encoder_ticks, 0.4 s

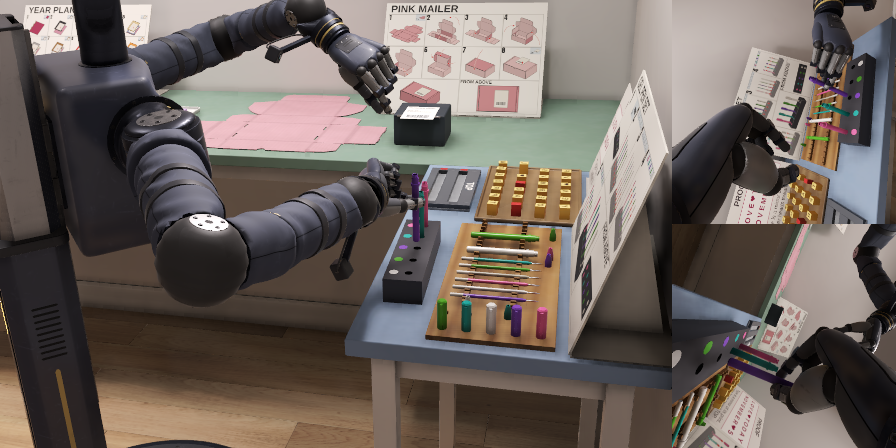R joints 96 104 -111 139 132 -8 -134, 438 -264 125, 95 8 -30, -8 100 2, 0, tips 15 36 124, 16 56 125, 7 45 63, -10 42 56, -22 42 51. L joints 95 28 -74 109 83 -52 -11, 491 -79 227, 43 -22 -87, 3 97 -23, 9, tips 15 -30 124, 15 -63 125, 6 -44 74, -10 -40 66, -21 -39 60. Torso joints 562. Base. Camera -205 -1308 615, 40 83 -39, 89 -45 -5
3141,3233,784,3634,3546,1956,525,0,15,36,124,16,56,125,7,45,63,-10,42,56,-22,42,51,3129,2362,1201,3288,2993,1461,1927,9,15,-30,124,15,-63,125,6,-44,74,-10,-40,66,-21,-39,60,562,0,0,2048

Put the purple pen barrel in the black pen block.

3129,3223,787,3630,3540,1962,534,0,18,50,120,18,43,120,7,45,63,-11,43,56,-22,42,51,3129,2363,1201,3288,2993,1461,1928,9,15,-29,124,15,-64,125,6,-44,74,-10,-40,65,-21,-39,59,562,0,0,2048
